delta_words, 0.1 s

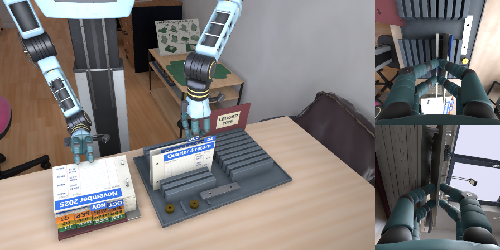R -275 596 598, 37 -1 -93, 13 -99 6, 6, tips 18 -11 130, 19 11 131, -19 10 131, -19 -12 131. L 52 516 663, 0 100 0, 42 0 -91, 0, tips 19 7 128, 19 -5 127, -19 -5 127, -19 6 127. Base. Camera 1438, 4 59 81, 100 -6 0

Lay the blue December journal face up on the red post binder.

R left 27 away 6 tipaway 0 open 11t500495500i500506500m500506500r500494499 L down 11 away 1 tipaway 0t500500501i500502500m500503500r500498500 B500500500
